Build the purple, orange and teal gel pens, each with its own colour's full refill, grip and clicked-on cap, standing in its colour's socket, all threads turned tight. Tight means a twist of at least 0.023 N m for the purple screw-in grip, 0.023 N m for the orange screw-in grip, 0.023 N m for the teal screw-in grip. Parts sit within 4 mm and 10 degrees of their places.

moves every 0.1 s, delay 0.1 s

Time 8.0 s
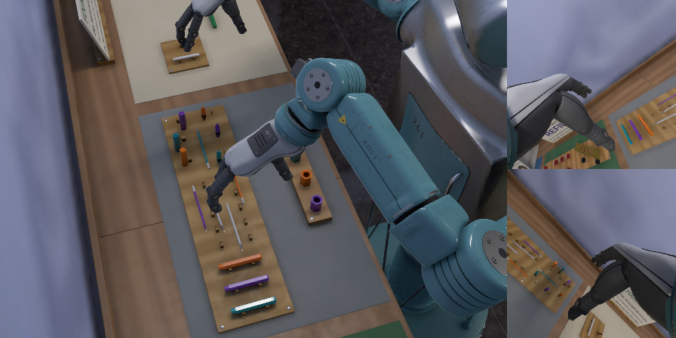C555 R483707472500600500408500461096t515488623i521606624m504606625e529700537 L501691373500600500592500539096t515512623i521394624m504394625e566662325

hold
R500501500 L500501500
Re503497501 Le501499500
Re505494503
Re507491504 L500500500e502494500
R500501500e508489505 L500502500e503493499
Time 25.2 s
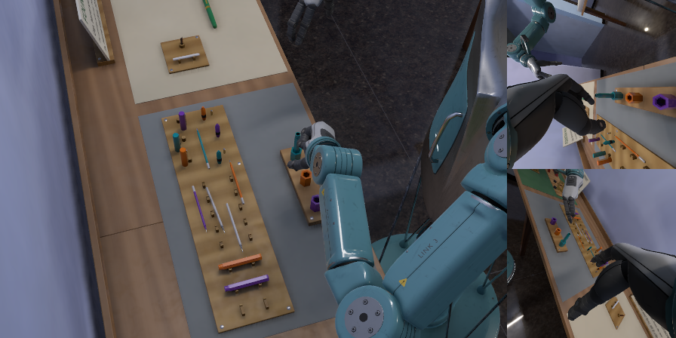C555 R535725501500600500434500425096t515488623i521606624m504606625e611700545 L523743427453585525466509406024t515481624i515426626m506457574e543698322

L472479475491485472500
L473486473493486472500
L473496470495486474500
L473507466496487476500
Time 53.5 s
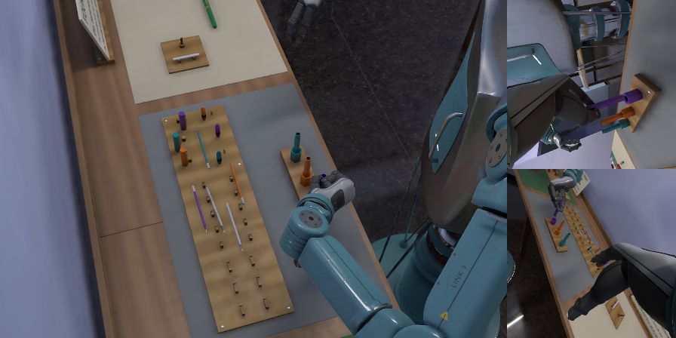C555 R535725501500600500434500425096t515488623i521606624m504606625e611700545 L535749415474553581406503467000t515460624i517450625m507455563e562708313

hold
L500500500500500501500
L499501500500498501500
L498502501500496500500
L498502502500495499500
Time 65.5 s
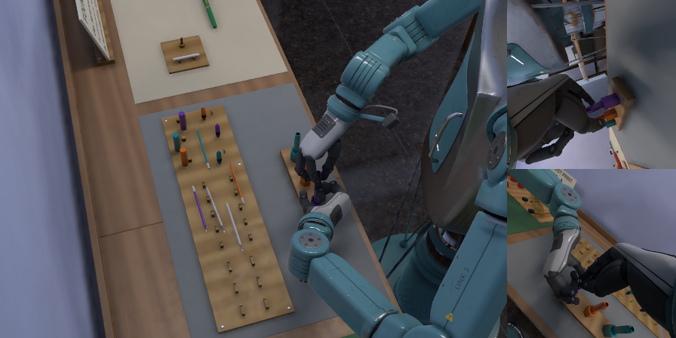C555 R534747415506598481412496452002t515536624i522553626m504554625e587726496 L534761416466547582409505459019t515477624i515429625m507457574e568715316

Lm499499501
hold
Ri499494498
L502499495
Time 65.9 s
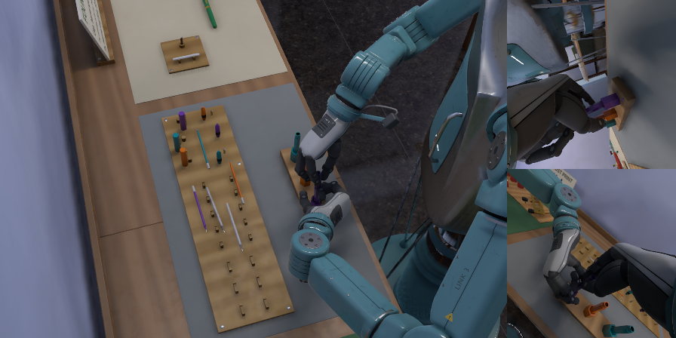C555 R534747415506598481412496452003t515536624i522554626m504555625e587726496 L534761416466547582409505459019t515477624i515429625m506456574e568715316

L506498486m500500501
R500498499 L509496480
R500495499502500501500 L510491477m501500500
R500495498504500502500 L509488479
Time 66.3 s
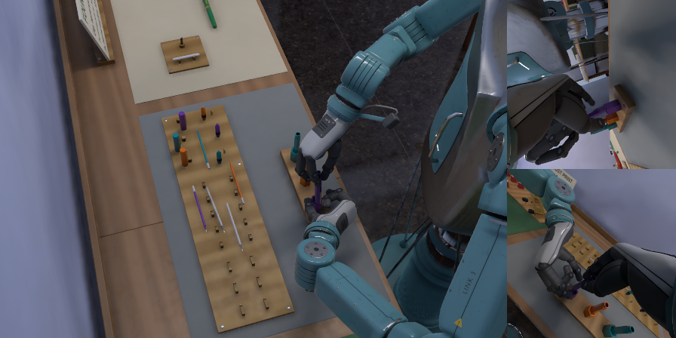C555 R534747415506598482412496452003t515536624i522554626m504555625e587726495 L536759410466547582409505459019t515477624i515429625m506456575e570712312

R501497497506500502500 L507487483m500500499
R502499497508501502500 L504490489
R502499497508501502500 L502495495
R502499497508500502500
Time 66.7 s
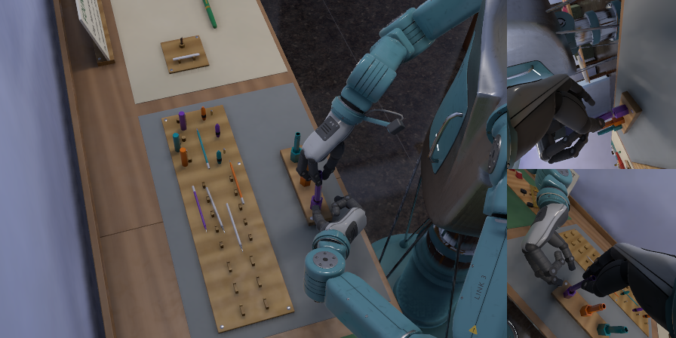C555 R535745414502600491412498452003t515536624i522554626m504555625e585725493 L539755404466547582409505459019t515477624i515429625m506456574e573705305

R502499497508500502500
R501499497506500502500
hold
hold
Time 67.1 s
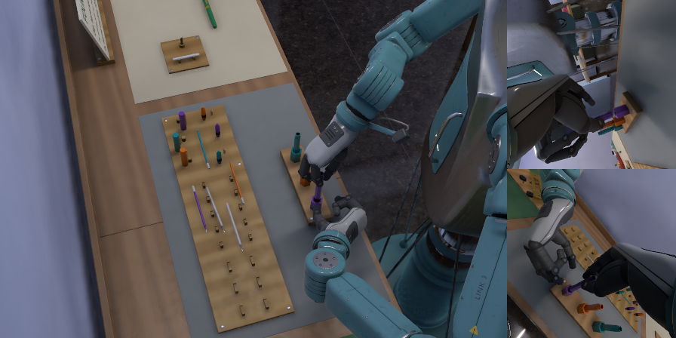C555 R535745414499600500412500452003t515536624i522554626m504555625e582724489 L539755404466547582409505459019t515477624i515429625m506456574e573704305

hold
R501501501499493501500
R501502501498485502500
R501502502497480502500
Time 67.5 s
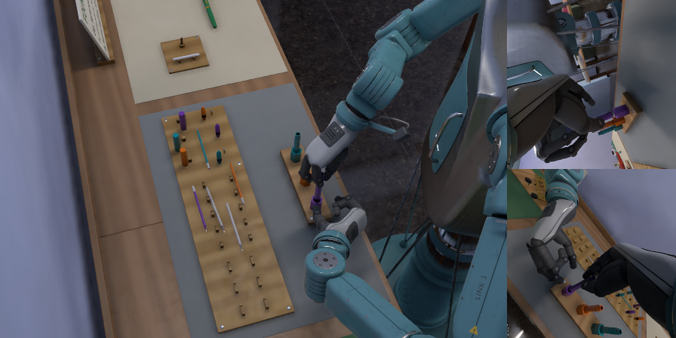C555 R535745414498600500416499446003t515536624i522554626m504555625e582724490 L539755404466547582409505459019t515477624i515429625m506456574e573705305

R502502502497480502500
R501505502498487501500
R500508501499494500500
R500512500499498500500
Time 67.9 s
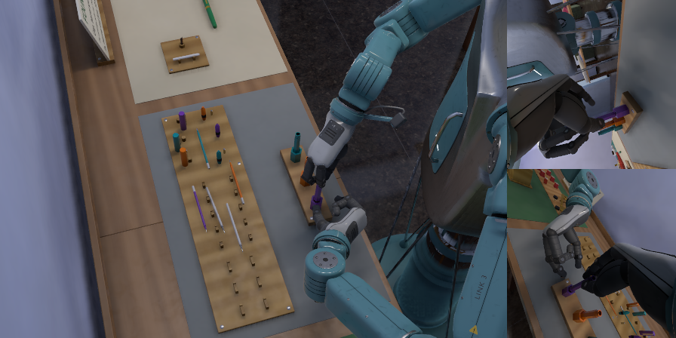C555 R536747414497600496430495428003t515536624i522554626m504555625e582722497 L539755404466547582409505459019t515477624i515429625m506456574e573705305

R500514500
R500515500
R500515500
R500510500
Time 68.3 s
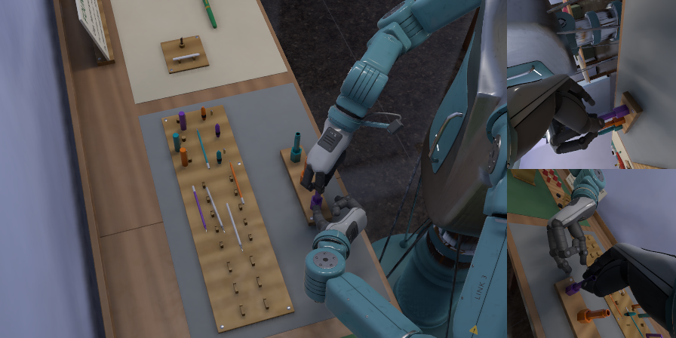C555 R536753414497600495431494428003t515536624i522554626m504555625e584724498 L539755404466547582409505459019t515477624i515429625m506456574e573705305

hold
hold
hold
Rt501503499i499497499m500498499
Rt499500500i500499500m500499500
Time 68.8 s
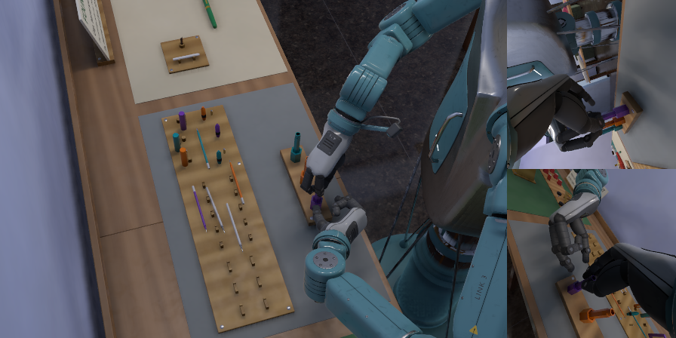C555 R536754414497600495431494428003t515536624i522554626m504555625e585724498 L539755404466547582409505459019t515477624i515429625m506456574e573705305

Rt500499500i500501500m500501500
Rt500499500i500502500m500502500
Rt500498500i500502500m500503500
Rt500497500i500503500m500503500
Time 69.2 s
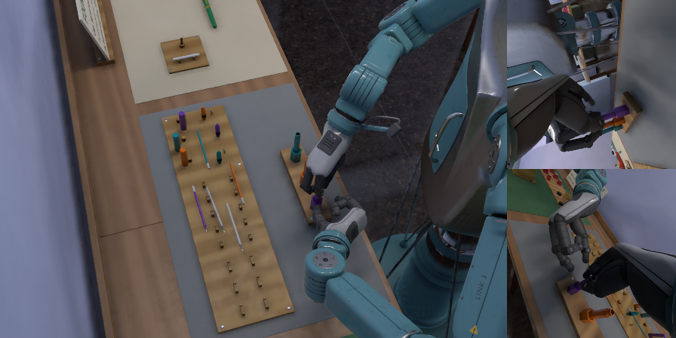C555 R536754414497600495431494428006t515535624i522556626m504556625e585724498 L539755404466547582409505459019t515477624i515429625m506456574e573705305

Rt500492500i500513499m500510500
Rt500487500i499517499m500515500
Rt500483500i499518499m500517500
Rt500489500m500512500
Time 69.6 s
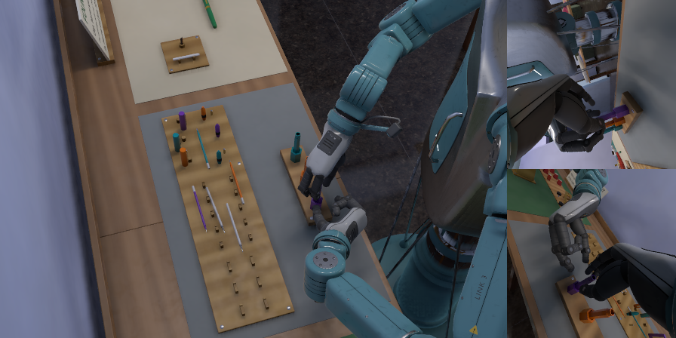C555 R536754414497600495431494428028t515525624i521569625m504568625e585724498 L539755404466547582409505459019t515477624i515429625m506456574e573705305

Ri500505500
hold
hold
hold
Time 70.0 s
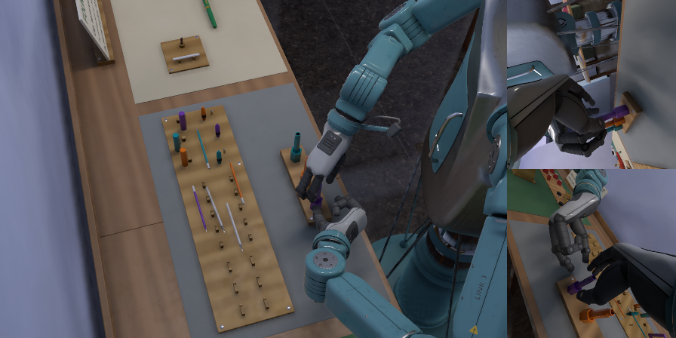C555 R536754414497600495431494428045t515517624i521577625m504577625e585724498 L539755404466547582409505459019t515477624i515429625m506456574e573705305

hold
hold
R500493500
R500481500
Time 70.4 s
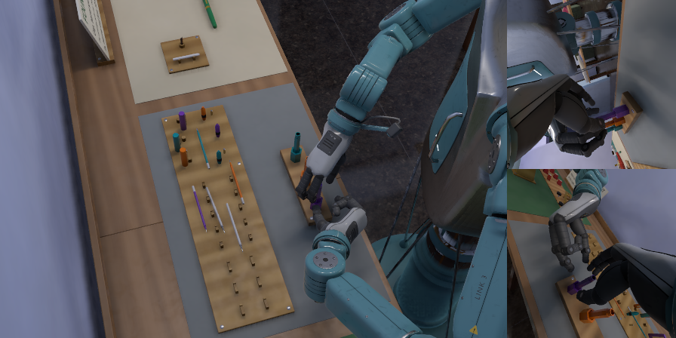C555 R536754414497600495431494428045t515517624i521577625m504577625e585724498 L539755404466547582409505459019t515477624i515429625m506456574e573705305

R500473506
R500473518
R499477532501499500500
R500481542501499499500 L500500500
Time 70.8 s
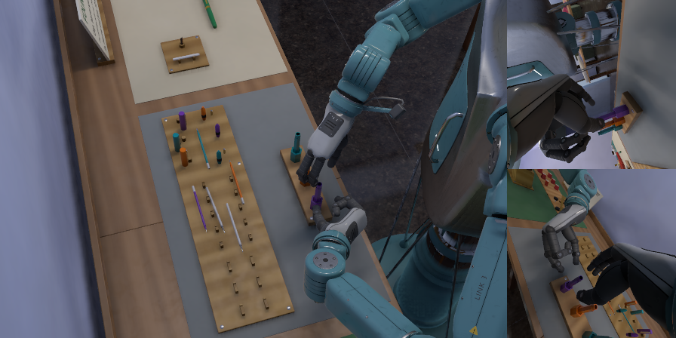C555 R536744419496600495431494428045t515517624i521577625m504577625e583722500 L539755404466547582409505459019t515477624i515429625m506456574e573705305

R500483549501499499500
R499484551501499499500
R499484551
R499484550501500499500
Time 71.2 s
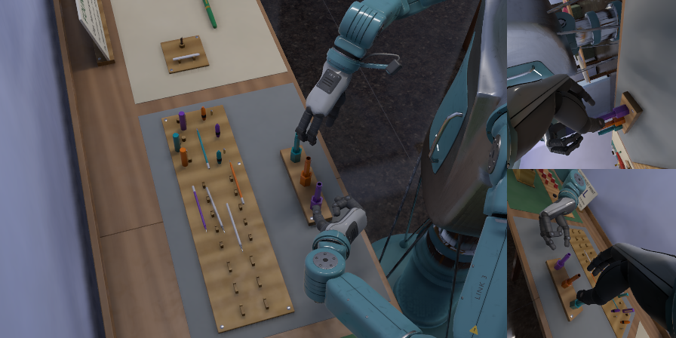C555 R536736440497600496432496427045t515517624i521577625m504577625e586716516 L539755404466547582409505459019t515477624i515429625m506456574e573704305

R499483550502499499500
R500483551
R500484551
R499484551501499499500
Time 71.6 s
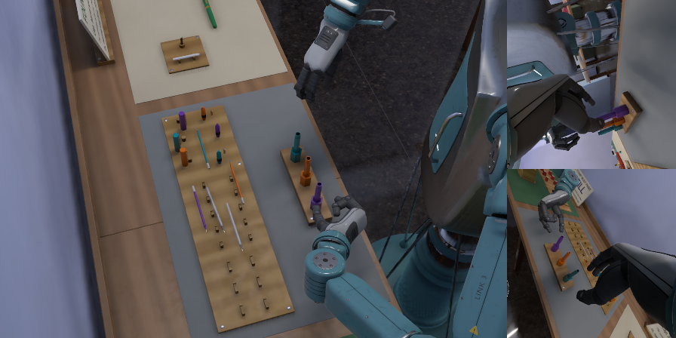C555 R535729462498600498433497426045t515517624i521577625m504577625e593708531 L539755404466547582409505459019t515477624i515429625m506456574e573704305

R499484550
R499484550
R499484550501500499500
R499484549502499499500
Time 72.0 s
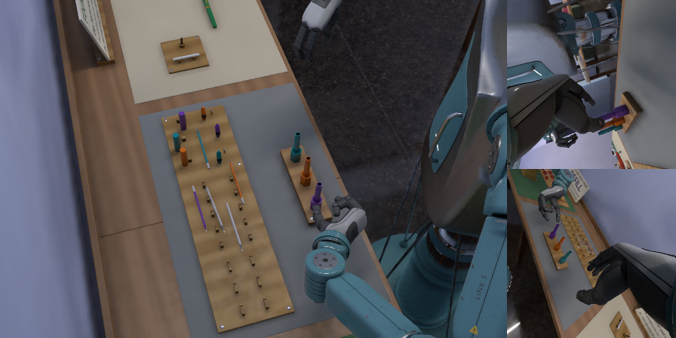C555 R535722483499600498434498425045t515517624i521577625m504577625e603699543 L539755404466547582409505459019t515477624i515429625m506456574e573704305

R500486542
R500490532
R500494520
R499497509
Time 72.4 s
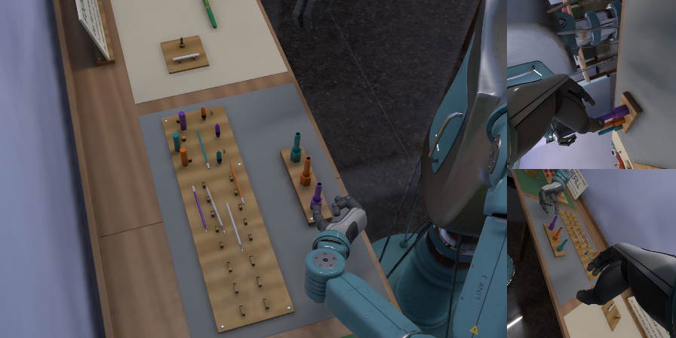C555 R535717500500600500434499425045t515517624i521577625m504577625e609692549 L539755404466547582409505459019t515477624i515429625m506456574e573704305

hold
hold
hold
Li500498500
Lt500508502i499490502
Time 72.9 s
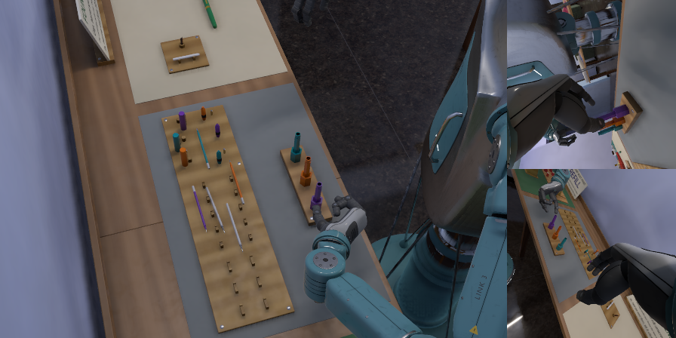C555 R535716501500600500434500425045t515517624i521577625m504577625e610692549 L539755404466547582409505459019t515477624i515429625m506456574e573704305

Lt500520502i499477502
Lt500530499i500473499
Lt501527497i501476496
hold
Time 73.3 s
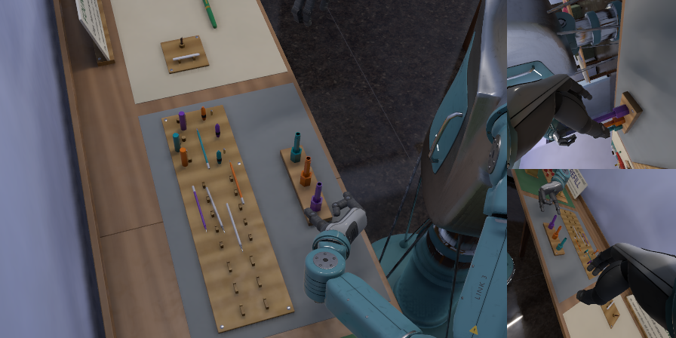C555 R535716501500600500434500425045t515517624i521577625m504577625e610692549 L539755404466547582409505459054t515500626i515405627m506456574e573704305

hold
Lt500503499
Li500499500
hold
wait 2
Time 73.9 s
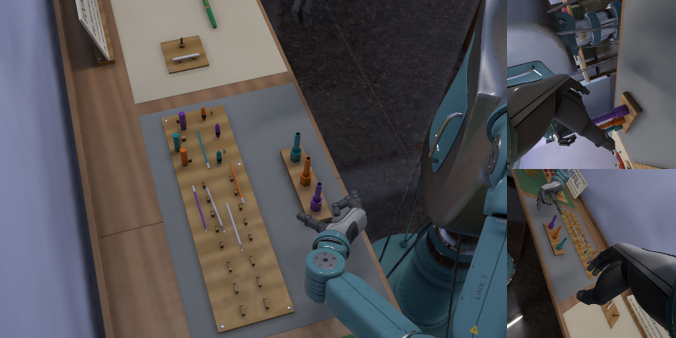C555 R535716501500600500434500425045t515517624i521577625m504577625e610692549 L539755404466547582409505459072t515512623i515394624m506456574e573704305

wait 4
L496496503497495496500t500490502i500511502
L492490506494490491500t500484501i500516500
L488484510491486486500t500485499i500516497
L485482513488482483500t500489495i500512491
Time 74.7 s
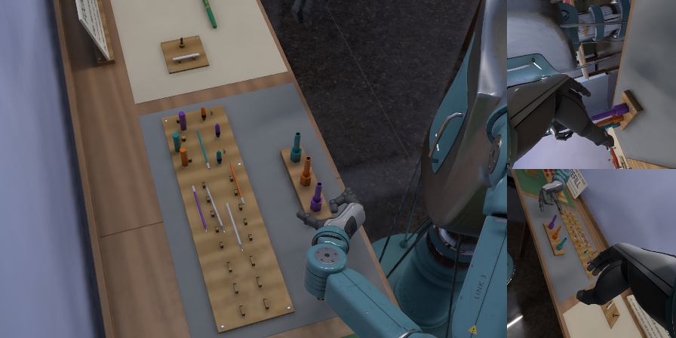C555 R535716501500600500434500425045t515517624i521577625m504577625e610692549 L537753405464552577412509452059t516504625i515404625m506456574e572703305

L483480514487480482500t500490488i501511483e474483502
L483479514487480481500t500489484i501511486e471484505
L483479514486480480500t500490487i501510492e472490510
L483480515486479480500t501488492i501510498
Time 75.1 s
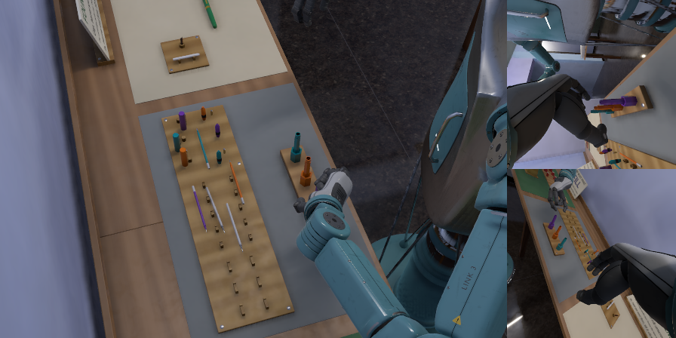C555 R535716501500600500434500425045t515517624i521577625m504577625e610692549 L530746409462574555432518429034t516488614i516422610m506456574e562697306

L482480515486478480500t501490497i501511500
L480480515486478479500t501489499i501511500
L479480515486477479500t501492500i501505500
R500500500 L479482516486476480500t501494500i501504500
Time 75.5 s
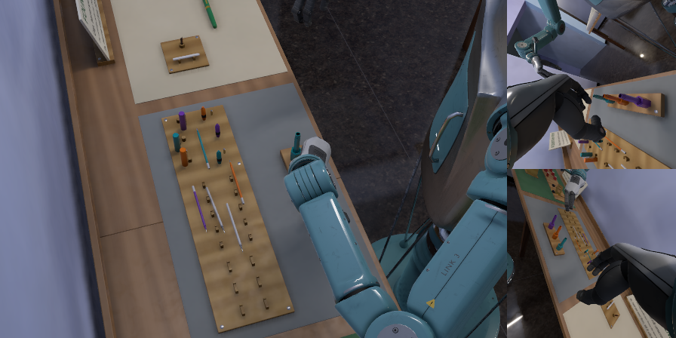C555 R535716501500600500434500425045t515517624i521577625m504577625e610692549 L523738415473593527463516409016t517476607i517434608m506456574e550697314

L479489516488473483500t501495500
L479497515490469486500t499505499i500503499
L479508515493463491500t499505500i499501500
L479517515495459495500t500499500
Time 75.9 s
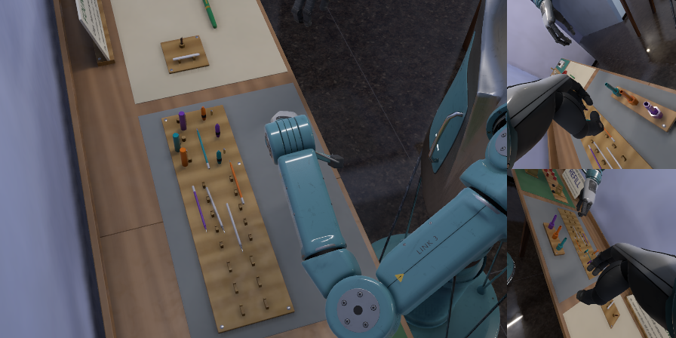C555 R535716501500600500434500425045t515517624i521577625m504577625e610691549 L515733420493600503504503400008t518470607i518438608m506457574e539699328

L480524516496455499500t500498499i500502499
L479529516495453502500t501500500i500500499
L479532516495451504500t500497500
L479533516496451504500t500498500i500501500
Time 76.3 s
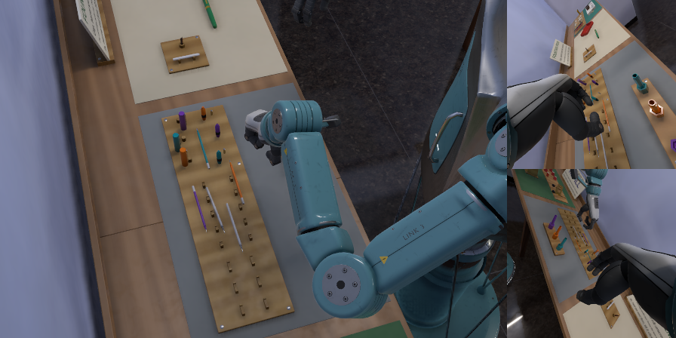C555 R535716501500600500434500425045t515517624i521577625m504577625e610691549 L506742427498600492563495422009t517471606i518439607m506457574e537707342

L479533516496451504500t500495499i500504499m500500497
L479534516495451504500t500498500i500500501m500500501e505513562
L480533515495454504500m500500501e504503562
L482532513496460504500e507498560
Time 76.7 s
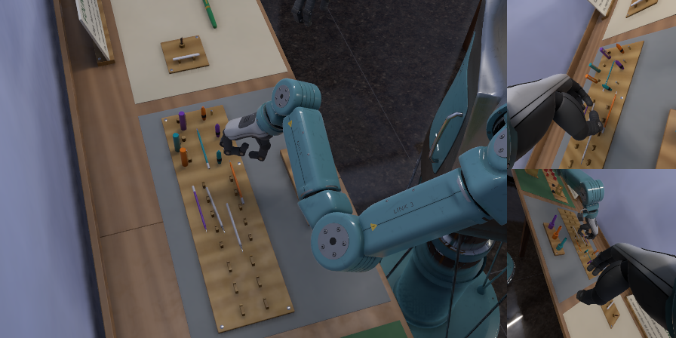C555 R535716501500600500434500425045t515517624i521577625m504577625e610692549 L496756433502599485599495484005t517468606i518440607m506457572e540716366

L488529508497472503500i500499500e509498545
L495525504498486502500e507500526
L499517501499495501500
L500508500
